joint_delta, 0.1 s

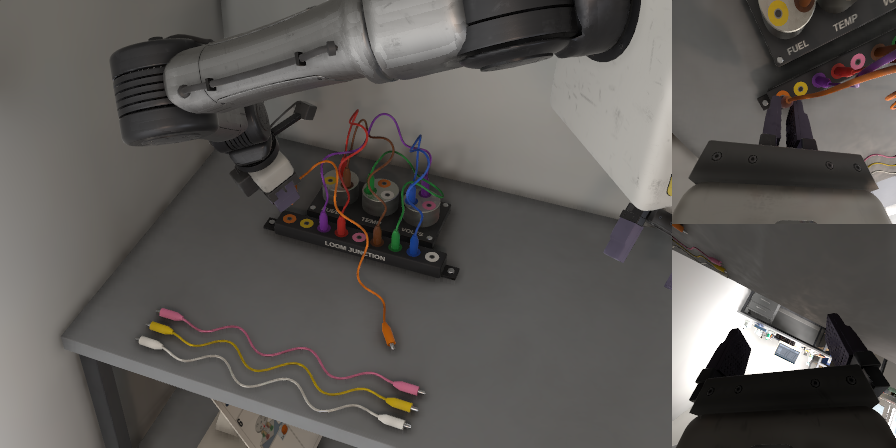R joints -31 5 -15 124 41 -103 33, 126 -68 983, -36 61 -71, -31 -79 -52, 94. L joints 51 50 -94 75 95 -37 -58, 485 327 916, 10 -36 -93, -96 -28 0, 11. Torso joints 680. Base. Camera -582 568 1827, 71 -22 -66, -29 -96 0

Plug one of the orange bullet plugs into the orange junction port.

L486480505471504507486489 B500500500
